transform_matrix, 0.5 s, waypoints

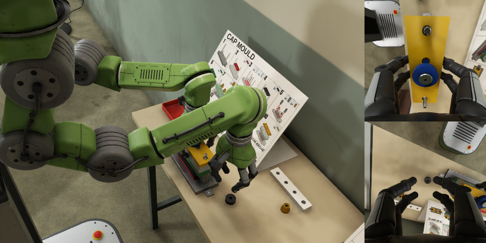R 447 -313 159, 0 0 -100, -37 93 0, 33, tips 18 -24 147, 18 24 147, -18 24 146, -18 -24 147. L 446 -127 104, -1 0 -100, 100 -3 -1, 49, tips 18 33 146, 18 -32 146, -18 -32 146, -18 33 146. Base. Camera 35 -767 920, 37 63 -68, 87 -48 2
right matrix: -0.931 -0.365 -0.004 0.447 -0.365 0.931 0.002 -0.313 0.003 0.004 -1.000 0.159; gripper: 0.033; thumb: 0.018 -0.024 0.147; index: 0.018 0.024 0.147; middle: -0.018 0.024 0.146; ring: -0.018 -0.024 0.147
left matrix: 0.033 0.999 -0.006 0.446 0.999 -0.033 0.005 -0.127 0.005 -0.006 -1.000 0.104; gripper: 0.049; thumb: 0.018 0.033 0.146; index: 0.018 -0.032 0.146; middle: -0.018 -0.032 0.146; ring: -0.018 0.033 0.146
base: 0.000 0.000 0.000

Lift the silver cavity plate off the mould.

right matrix: -0.931 -0.365 -0.004 0.446 -0.365 0.931 0.001 -0.313 0.003 0.003 -1.000 0.160; index: 0.018 0.024 0.146; middle: -0.018 0.025 0.146; ring: -0.018 -0.025 0.146
left matrix: 0.033 0.999 -0.003 0.446 0.999 -0.033 0.002 -0.128 0.002 -0.003 -1.000 0.155; gripper: 0.034; thumb: 0.018 -0.003 0.132; index: 0.018 0.016 0.122; middle: -0.018 0.016 0.122; ring: -0.018 -0.016 0.123
